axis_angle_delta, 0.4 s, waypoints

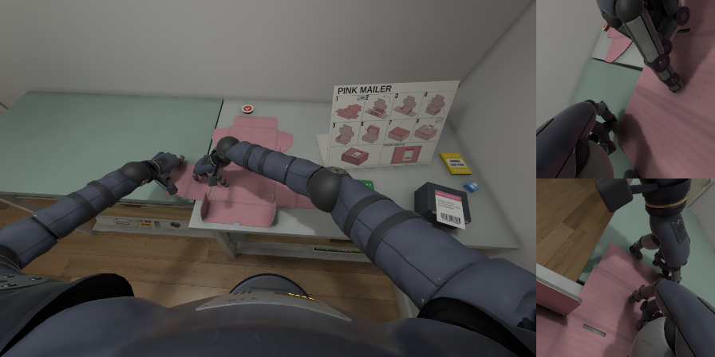R 492 242 814, 0 -1 -100, 17 99 -1, 71, tips 15 -13 123, 15 104 124, 6 44 74, -10 40 66, -21 39 59. L 534 399 799, 19 28 -94, -92 39 -7, 30, tips 15 -16 107, 16 -78 107, 6 -44 74, -10 -40 66, -21 -39 59. Base. Head 4 58. Camera 117 3 1458, 53 3 -85, 6 -100 0

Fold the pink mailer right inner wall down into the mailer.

right position: 0.0 -0.6 -1.0; rotation: -0.98 0.09 -0.15 2.2; gripper: 5.6; thumb: 0.0 0.1 0.0; index: 0.2 -1.1 0.3; middle: 0.0 0.0 0.0; ring: 0.0 0.0 -0.1; little: 0.0 0.0 0.0
left position: 0.1 -1.4 -0.4; rotation: -0.99 0.09 -0.05 7.2; gripper: 3.0; thumb: 0.2 0.0 0.0; index: 0.0 0.0 0.0; middle: 0.0 0.0 0.0; ring: 0.0 0.0 -0.1; little: 0.0 0.0 -0.1
base: 0.0 0.0 0.0
head: -0.1 -0.1
